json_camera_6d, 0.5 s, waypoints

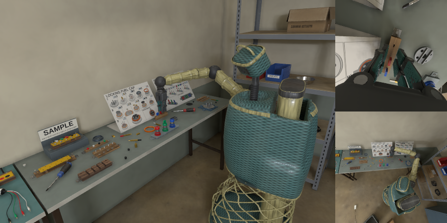R -44 -17 1776, 6 92 38, 73 23 -65, 24. Base. Camera 735, -6 -92 -39
{"arm": {"position": [-0.044, -0.017, 1.776], "rotation": [0.686, -0.316, 0.655, 0.725, 0.226, -0.650], "gripper": 0.024}, "base": [0.000, 0.000, 0.000]}

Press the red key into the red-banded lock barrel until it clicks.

{"arm": {"position": [-0.043, -0.010, 1.779], "rotation": [0.686, -0.316, 0.656, 0.726, 0.227, -0.650], "gripper": 0.024}, "base": [0.000, 0.000, 0.000]}
